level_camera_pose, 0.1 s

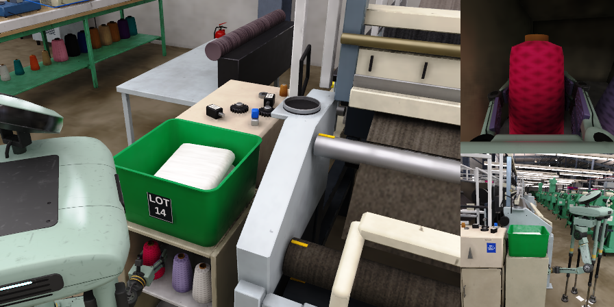R -309 1202 1311, 26 -3 96, 96 0 -26, 75. Camera 1730, 0 49 87, 100 0 0
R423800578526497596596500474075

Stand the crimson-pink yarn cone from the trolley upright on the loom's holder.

R422799574526497597597500474054
